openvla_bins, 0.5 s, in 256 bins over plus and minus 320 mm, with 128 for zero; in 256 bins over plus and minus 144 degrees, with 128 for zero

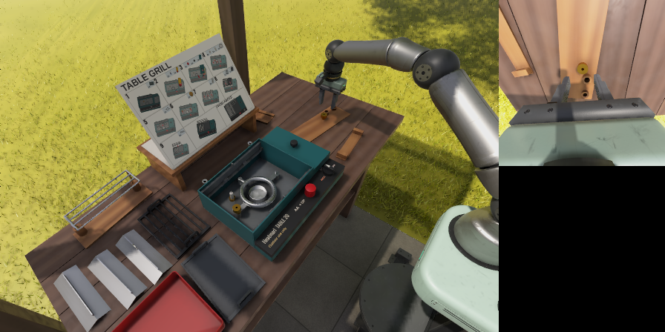R 329 -265 1126, 7 67 74, -75 -46 48, 46. Base. Camera 775, -7 -66 -75

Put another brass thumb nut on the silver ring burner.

128 136 136 128 128 128 106 128 128 128
